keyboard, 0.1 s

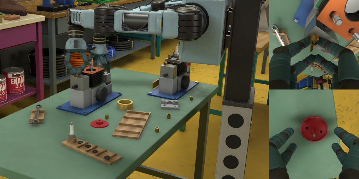R -154 587 2028, 0 100 0, -72 0 70, 75, tips 18 -46 131, 19 46 131, -19 46 131, -19 -46 131. L -219 490 1652, 3 96 -29, 99 0 12, 10, tips 19 13 131, 19 -13 131, -19 -4 128, -19 8 128. Base. Camera 648, 1 32 95, 100 -3 0

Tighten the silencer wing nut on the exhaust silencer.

L> a3 w1 e12 x10
